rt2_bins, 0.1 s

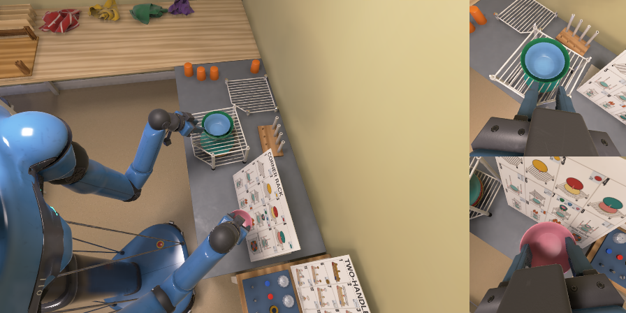R 507 4 1069, 39 27 -88, 57 -82 0, 63. L 454 430 1106, 60 23 -77, 36 -93 0, 34. Base. Camera 376 -143 1997, 19 40 -90, 95 -29 7

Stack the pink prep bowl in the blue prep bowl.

0 128 128 128 128 128 128 64 128 128 128 128 128 128 163 128 130 128
